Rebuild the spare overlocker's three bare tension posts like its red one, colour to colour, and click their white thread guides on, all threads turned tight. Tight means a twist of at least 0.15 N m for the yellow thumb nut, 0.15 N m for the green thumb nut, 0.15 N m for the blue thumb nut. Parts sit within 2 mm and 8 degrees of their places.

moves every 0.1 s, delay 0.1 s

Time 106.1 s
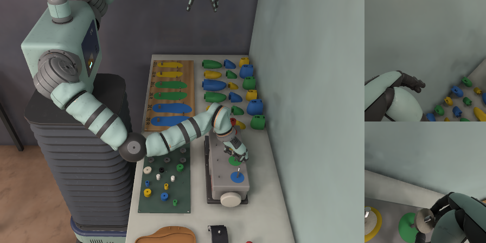C544 R549724436493599515580515442011t514521589i515553591m505537554e464683416 L520630539500600500400500502081t513510603i518411604m503410605e464600605

R499510503
Rt501502500i500497499
Rt500502500i500497500
Rt500502500
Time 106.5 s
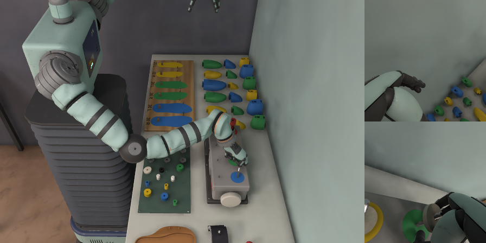C544 R549728436492599515580515442008t514523590i515551590m505537555e463684416 L521630538500600500400500502081t513510603i518411604m503410605e464600605

Rt500502500i500498500
R500498501t500503500i500498500
Rt500503499
Ri500498500
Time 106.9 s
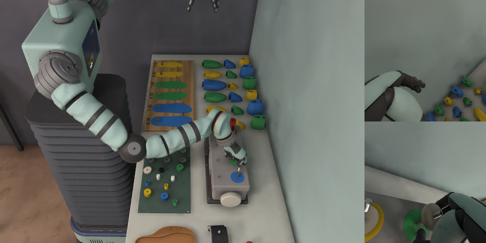C544 R549728436493599515580515442004t515526590i515548591m505537555e463684416 L521630539500600500400500502081t513510603i518411604m503410605e464600605

Rt500502499i500498499
Ri500498500
R499498501t500502500i500498500
Ri500498500
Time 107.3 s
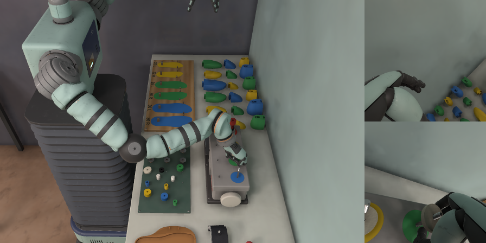C544 R549728436493599515580515442001t515528589i516546591m505537555e463684416 L521630539500600500400500502081t513510603i518411604m503410605e464600605

hold
Rt500502500i500498499
Ri500498500
R499497502498500497500t500497501i500503501m500500501
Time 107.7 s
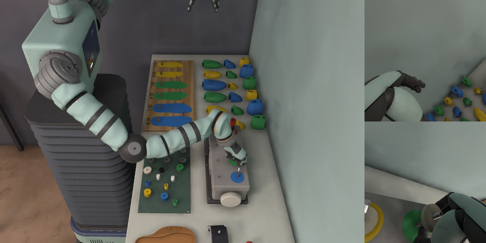C544 R549728436493599515580515442000t515530589i516545590m505537555e463684416 L521630539500600500400500502081t513510603i518411604m503410605e464600605

R499495504497500493500t499487504i498515503m500499503
R499495505496500491500t498479504i497525503m500500506
R500495505495500491500i497523501
R500496505t499487501m500500505
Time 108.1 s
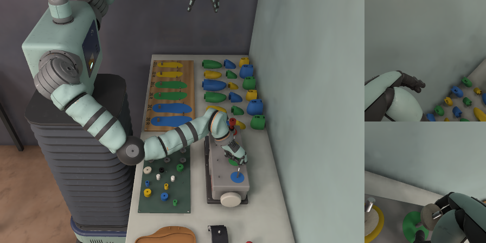C544 R549726437503599511581504441021t513516593i514562594m505537559e460686414 L521630538500600500400500502081t513510603i518411604m503410605e464600605

R500498504499500498500t500494499m501500504
hold
R501499504499500500500m501500504
hold
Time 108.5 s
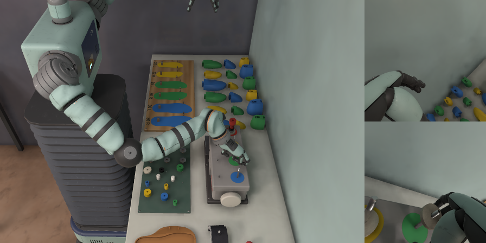C544 R549726437507599509581500441034t513507593i513571593m505537560e460686414 L520630538500600500400500502081t513510603i518411604m503410605e464600605

hold
R501499504m500500505
hold
Rm500500505
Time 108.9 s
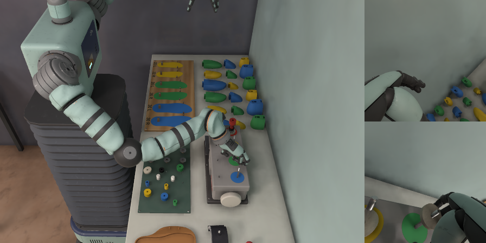C544 R549726437507599509581500441034t513507592i513571593m505537561e460686414 L520630538500600500400500502081t513510603i518411604m503410605e464600605

hold
Rm500500505
hold
hold
